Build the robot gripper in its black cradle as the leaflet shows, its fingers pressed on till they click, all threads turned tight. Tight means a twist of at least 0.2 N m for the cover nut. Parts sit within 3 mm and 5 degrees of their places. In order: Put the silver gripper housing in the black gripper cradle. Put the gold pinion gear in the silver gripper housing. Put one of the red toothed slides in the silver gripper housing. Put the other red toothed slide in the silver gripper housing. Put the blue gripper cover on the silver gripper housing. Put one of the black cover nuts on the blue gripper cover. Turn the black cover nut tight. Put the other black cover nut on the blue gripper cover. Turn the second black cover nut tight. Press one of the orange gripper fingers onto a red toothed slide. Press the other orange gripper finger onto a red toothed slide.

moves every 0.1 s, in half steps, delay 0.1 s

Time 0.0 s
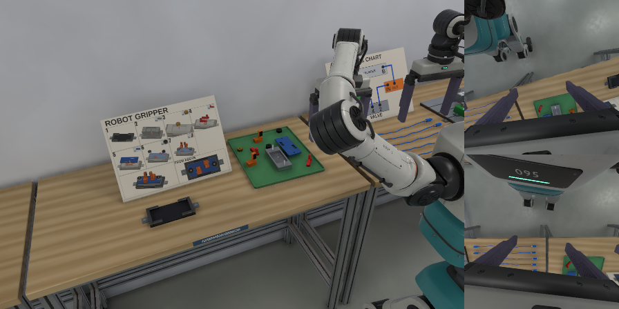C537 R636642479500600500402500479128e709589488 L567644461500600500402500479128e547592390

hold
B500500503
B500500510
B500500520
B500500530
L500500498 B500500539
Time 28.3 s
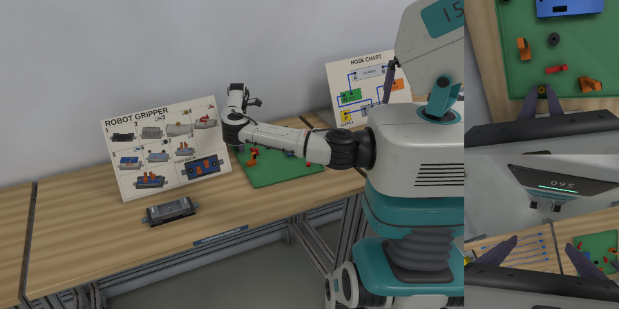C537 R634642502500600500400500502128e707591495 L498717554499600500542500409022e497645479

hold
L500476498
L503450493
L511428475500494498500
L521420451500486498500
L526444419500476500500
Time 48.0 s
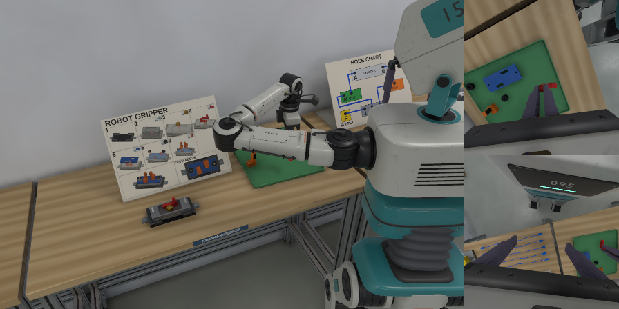C537 R634642502500600500400500502128e707591495 L540696517501600501512500401011e492640465

L390500441498446502500
Re498500500 L390500441498446502500e500516392
L392500440498446502500e508520400
L392500442498446500500e514520409
L390500441498448500500
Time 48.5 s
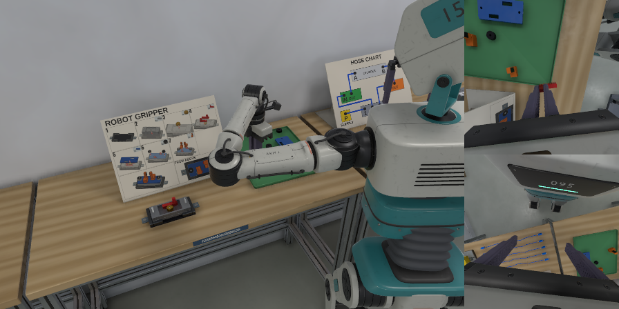C537 R634642502500600500400500502128e707591495 L509696501501600500561500421011e490644432

L390502441498448502500e520498427
L390502441498446502500e520484437
Re500500498 L390500443498446502500e518472449
L390498443500446502500
L390498441500446502500
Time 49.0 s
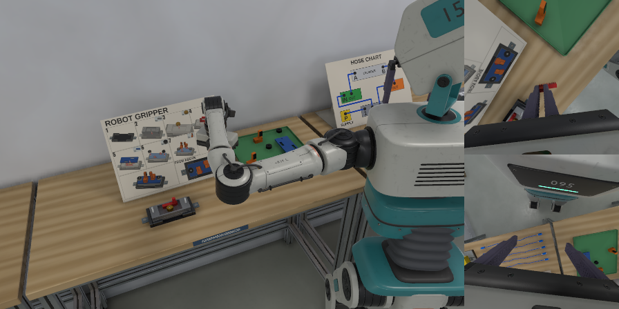C537 R634642502500600500400500502128e707591495 L479696484501600500593499462011e495643413

L390500443498448502500
L388502443499448504500e500496500
L388500443499446504500e496502509
L393500444500448502500e491500518
L402506451498452502500e491496524
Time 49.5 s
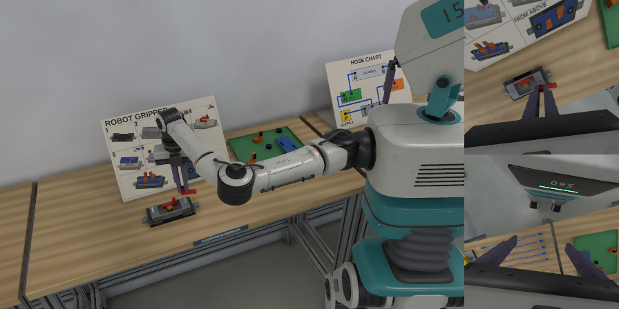C537 R634642502500600500400500502128e707591495 L448696467501600500599499514011e496641411

L430522465498466502500
L458538482498482502500
L480538494499492504500
L496528499
L500520502
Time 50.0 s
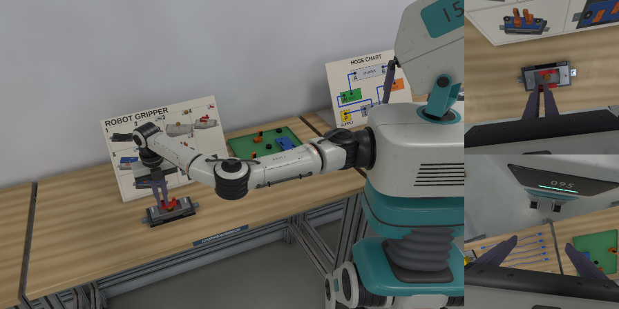C537 R634642502500600500400500502128e707591495 L434703460500600500593500536011e494641415

L500518502
hold
hold
hold
L500500500
hold
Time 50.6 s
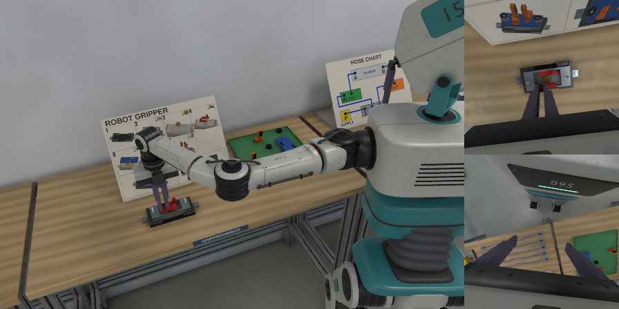C537 R634642502500600500400500502128e707591495 L434706460500600500593500536011e494642415

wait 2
L500502500
L500508500
L500510500
L500510500
L500510500
L500512500
